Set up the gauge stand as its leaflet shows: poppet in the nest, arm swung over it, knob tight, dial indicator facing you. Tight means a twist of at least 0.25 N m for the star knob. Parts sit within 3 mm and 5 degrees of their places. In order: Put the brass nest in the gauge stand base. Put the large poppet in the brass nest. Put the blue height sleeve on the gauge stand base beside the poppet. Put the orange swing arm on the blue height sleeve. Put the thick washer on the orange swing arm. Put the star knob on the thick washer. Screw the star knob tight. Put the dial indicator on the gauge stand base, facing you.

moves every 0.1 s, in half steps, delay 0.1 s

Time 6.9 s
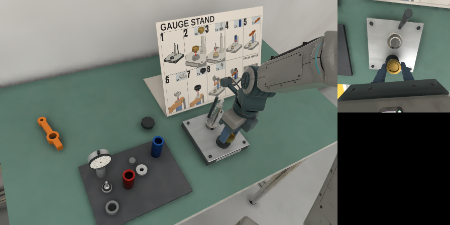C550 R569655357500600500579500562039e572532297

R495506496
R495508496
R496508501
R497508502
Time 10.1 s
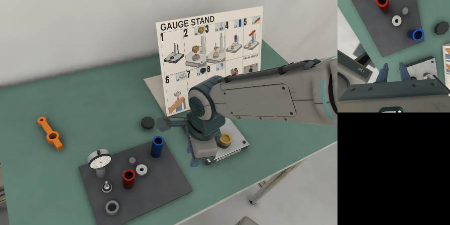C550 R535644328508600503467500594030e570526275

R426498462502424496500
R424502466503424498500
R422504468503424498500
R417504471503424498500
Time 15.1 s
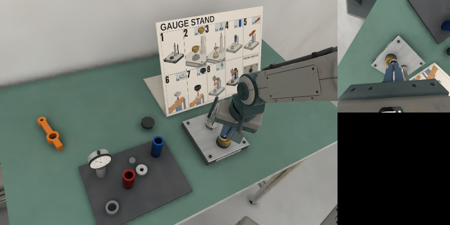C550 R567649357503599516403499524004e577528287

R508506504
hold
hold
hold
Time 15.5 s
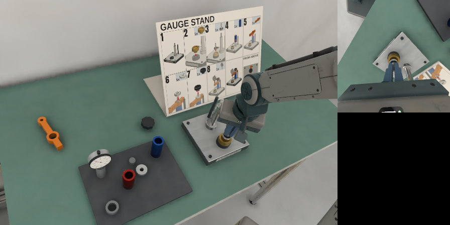C550 R568650357504599517403500524004e577529288

R499500498
R497504500
R498508501502500499500
R498510501
R499510498
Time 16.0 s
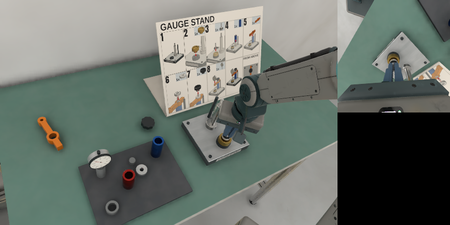C550 R567651357504598517403500524004e577529289

R499510498
R500510500
hold
hold
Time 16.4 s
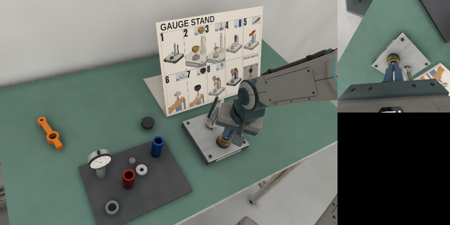C550 R567653357504598517403500524004e576529290

R500502500
hold
R500502500500500500514
hold
R500500500
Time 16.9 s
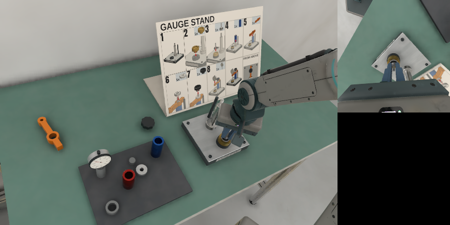C550 R567653357504598517403500524018e576529290

hold
hold
hold
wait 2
R500476500
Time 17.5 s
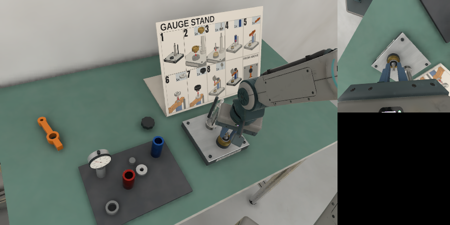C550 R567653357504598517403500524018e576529290

R493454497498504501500
R464448491497524502500
R431458486494548502532
R414474483492564503500
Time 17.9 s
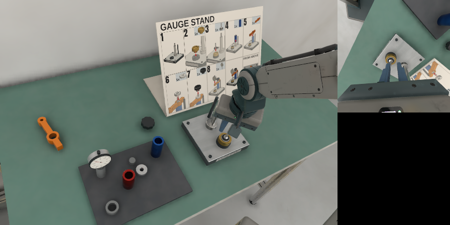C550 R560643355506599514409500541036e575528284

R413488479492570506500
R416496480492572506500
R417500481493574507500
R418502483494574509500
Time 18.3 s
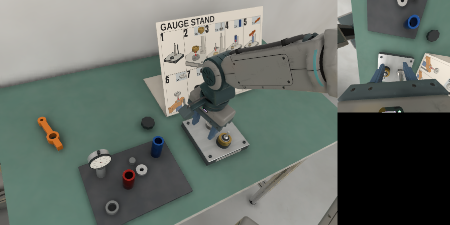C550 R541642351507600505443500582050e569529287

R418502483495574511500
R414506481497570510500
R413510479497566510500
R428514483497550507500
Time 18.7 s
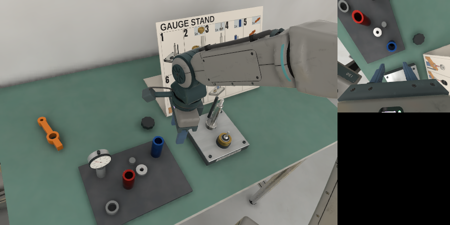C550 R526643348503600501486500599050e564530290

R449516488499530506500
R474510494500514503500
R492502499
hold
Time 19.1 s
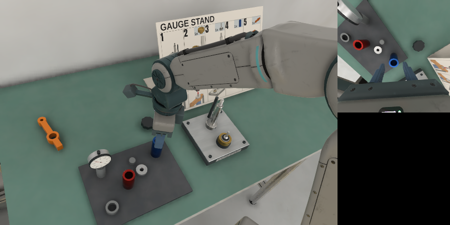C550 R516645345500600500506500600050e559532292

hold
R500508500500512500500
R500514500500526500500
R500516500500532500500
R500514500500532500500
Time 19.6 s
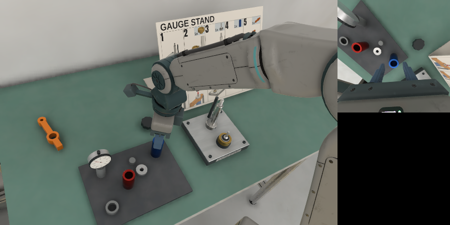C550 R516647345500600500519500598050e558533293

R500520500500524500500
R500530500501514502500
R500534500
R500532500500502500500
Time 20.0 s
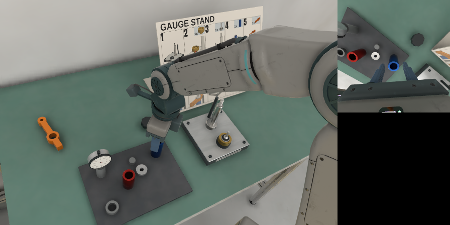C550 R516652345500600500534500594050e556534296

R500520500
hold
hold
R500498500500500500460
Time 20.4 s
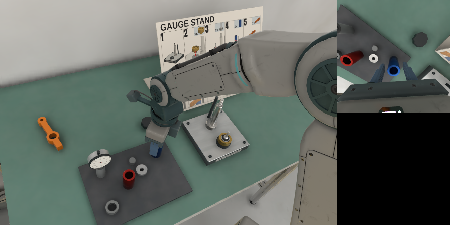C550 R516656345500600500534500594050e555535297

R500500500500500500460
R500500500500500500467
hold
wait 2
R500478500
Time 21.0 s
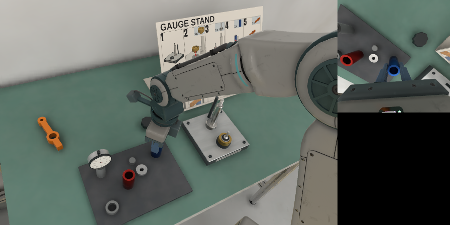C550 R516656345500600500534500594030e555535297

R503454500
R516434508500504500500
R531424519500510500500
R548422532500516500500
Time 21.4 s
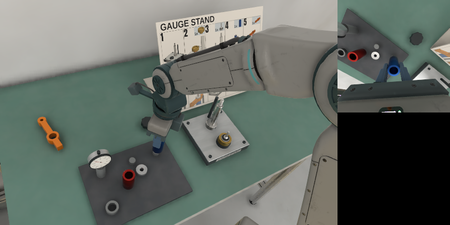C550 R518645347500600500536500593030e560531291

R559426537500520500500
R564432540500524500500
R567436541500526500500
R569438541500526500500
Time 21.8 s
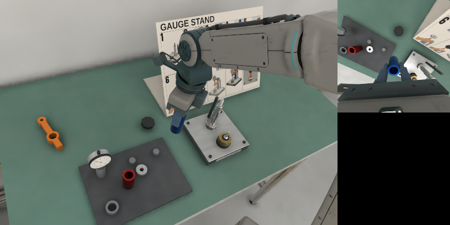C550 R531629355499600500551500586030e567529286

R572440544499524498500
R573444546499524498500
R574452548500524500500
R573468546502520499500
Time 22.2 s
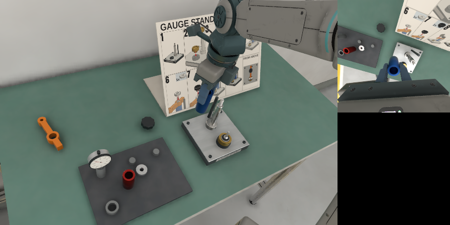C550 R546617364500600500566501575030e570528286

R568486542502516499500
R547508530500510500500
R523522515500506500500
R506520505
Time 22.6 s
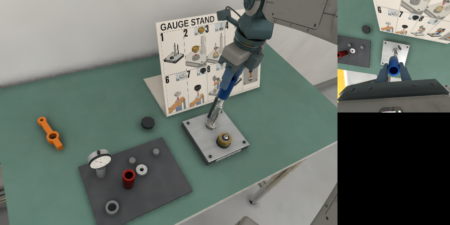C550 R559616372499600500573501568030e571530290

R501510502
hold
hold
hold
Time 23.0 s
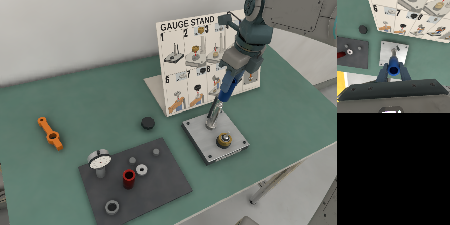C550 R559618373500600500574500568030e571530291

R502514496
R505528496
R503534498
R500532500
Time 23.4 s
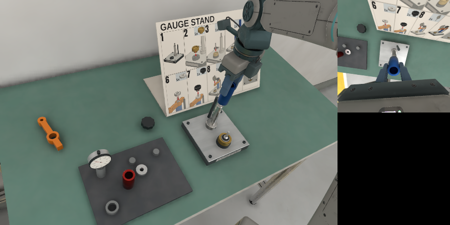C550 R560623372500600500574500568030e571530292

R498524501
R498514504
R500510503
R499510498
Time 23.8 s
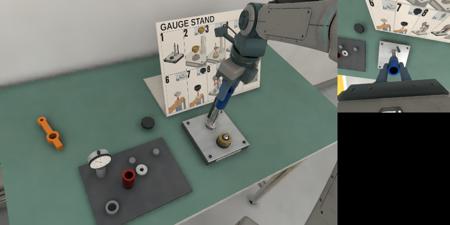C550 R559627373500600500574500568030e570531294

R500506497
R500502497
hold
hold
R500518497
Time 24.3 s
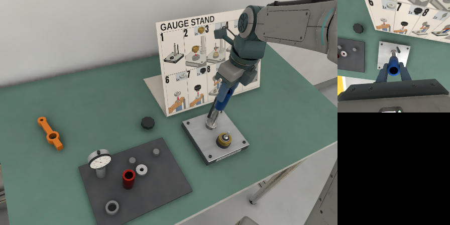C550 R559627373500600501574500568030e570531294

R500536497
R500550497
R500556497e500512527
R500558497
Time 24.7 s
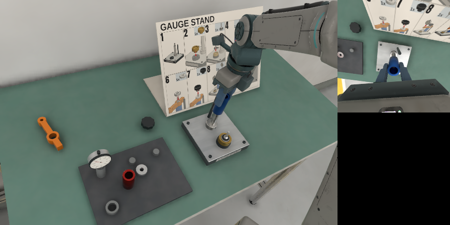C550 R559636373500600501574500568030e570533298

R500556497
R500548497
R500536497
R500520497
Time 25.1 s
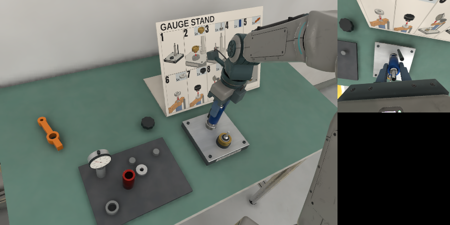C550 R559647373500600500574500568030e569535303

hold
hold
R500504497500502500514
R500502497
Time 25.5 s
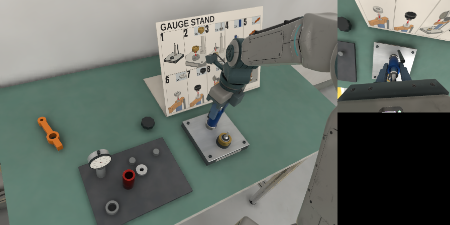C550 R559648373500600500574500568030e569535304

R500500500500500500500
hold
R500500500
hold
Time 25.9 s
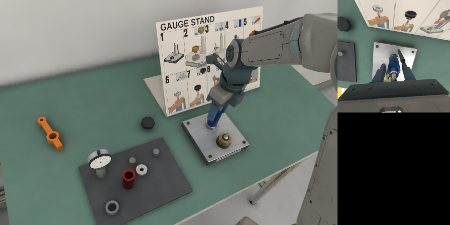C550 R559648372500600500574500567044e569535304

hold
hold
R500476500
R500448500
R502422499
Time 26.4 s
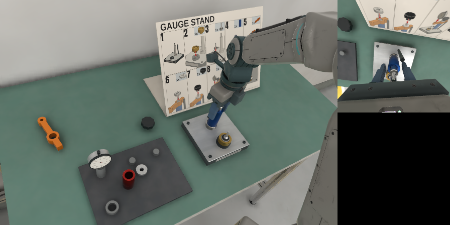C550 R559643372500600500574500567044e569534301

R494410499
R462422495
R429446490500500500490
R403476489
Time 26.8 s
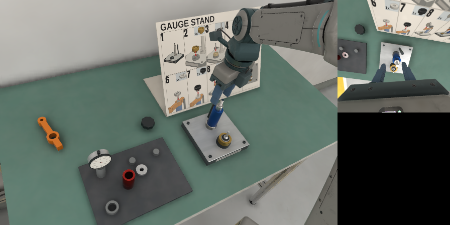C550 R552627371500600500574500567039e569531293

R395496488
R392506487
R392510487
R393514486
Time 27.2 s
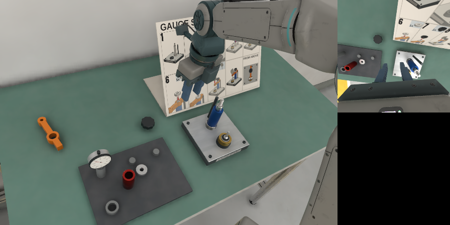C550 R529627369500600500574500567034e562533295

R393518486
R395520488498502501500
R395520488
R395522488
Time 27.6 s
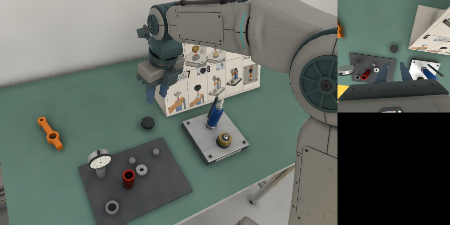C550 R509630366500600500575500566034e555536299

R395524488
R396526486
R396528486
R396528486
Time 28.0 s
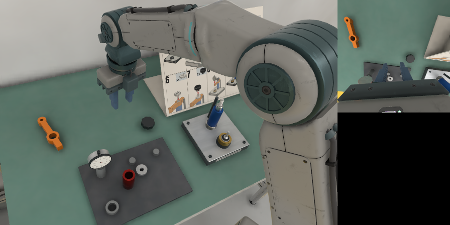C550 R483636363500600499575500566034e539545305

R396530486
R399534487
R400536488
R400538488
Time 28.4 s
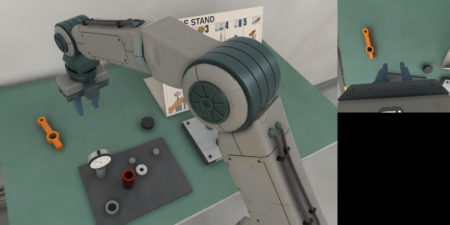C550 R464643360500600499575500566034e529553307

R402542487
R407550488
R419554490501502502500
R441550493
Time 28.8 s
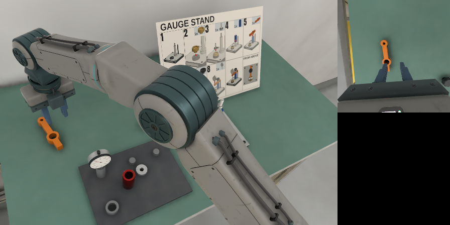C550 R441654358500600500575500566034e511573310

R465542496
R487524499
R497508500
hold
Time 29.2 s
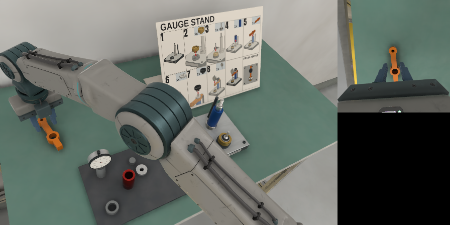C550 R436660357500600500575500566034e508580311

hold
R500518503
R500536503500498500500
R500542503
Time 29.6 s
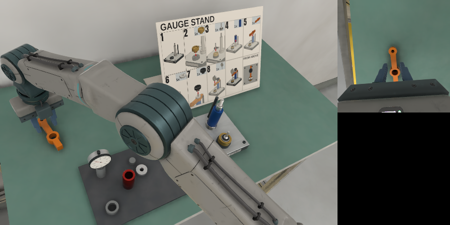C550 R436662357500600500575500566034e507580311

R500534500
R500520500
hold
hold
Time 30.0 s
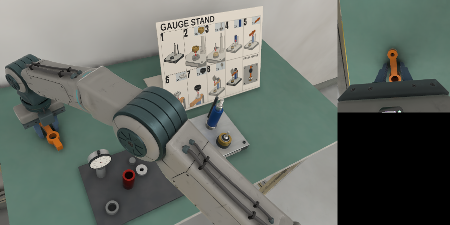C550 R436668358500600500575500566034e506583312

R500498500500500500466
hold
hold
hold
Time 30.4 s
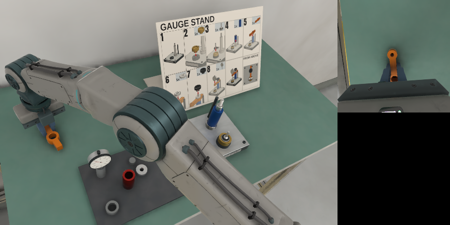C550 R436668358500600500575500566015e506583312

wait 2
R513482501500508500500
R531464502500518500500
R558450505500534500500
R579448507500550500500
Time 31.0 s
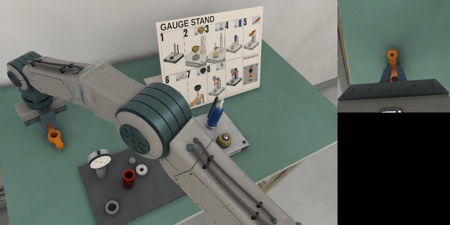C550 R441663358500600500581500559015e510574310

R594450506500560500500
R598452505499566498500
R596456507499570498500
R594458506497572500500
